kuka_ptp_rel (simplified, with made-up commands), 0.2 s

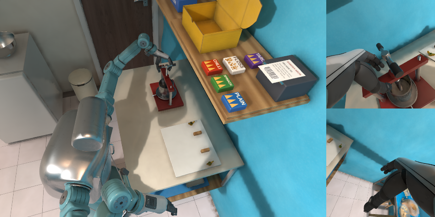R joints 151 55 -76 102 -82 108 -131, 471 -275 345, 0 0 -100, 100 0 0, 96, tips 15 -12 123, 21 106 124, 4 106 125. L joints 132 96 -72 89 94 -92 19, 445 569 225, 11 -30 -95, -94 -33 -1, 49, tips 15 -14 125, 24 -78 125, 6 -78 125. Torso joints 138. Base. Camera 503 -443 1144, -4 61 -80, 100 7 1

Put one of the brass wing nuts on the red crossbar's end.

L: PTP_REL {A1 1.42, A2 -1.34, A3 3.36, A4 -4.24, A5 -1.21, A6 -4.88, A7 -2.78}
L: GRIP(48.5)
L: SET_thumb({thumb_x -0.1, thumb_y -1.4, thumb_z 0.1})
